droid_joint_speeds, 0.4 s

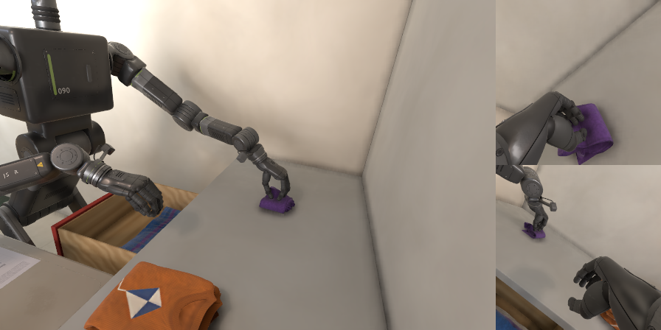R joints 11 37 -38 124 1 -52 46, 441 -118 892, 39 20 -90, 88 20 43, 28, tips 15 25 124, 21 68 125, 4 68 125, -12 69 121, -28 71 109. L joints 52 17 -43 53 19 -50 33, 692 215 841, 14 2 -99, -99 -9 -14, 13, tips 15 -33 123, 21 -61 125, 4 -61 125, -13 -61 122, -27 -64 109. Torso joints 340. Base. Camera 875 -593 1304, -32 86 -40, 92 38 9

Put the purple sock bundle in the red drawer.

[0.00, 0.00, 0.00, 0.00, 0.00, 0.00, 0.00, 0.71, 0.000, 0.000, 0.000, 0.000, 0.000, 0.000, 0.000, 0.000, 0.000, 0.000, 0.000, 0.000, 0.000, 0.000, 0.000, -0.02, 0.01, 0.00, 0.06, -0.02, -0.03, 0.03, 0.99, 0.004, -0.052, -0.018, 0.000, 0.029, -0.010, 0.000, 0.017, -0.007, 0.000, 0.016, 0.000, 0.000, 0.016, 0.000, 0.000, 0.000, 0.000, 0.000]
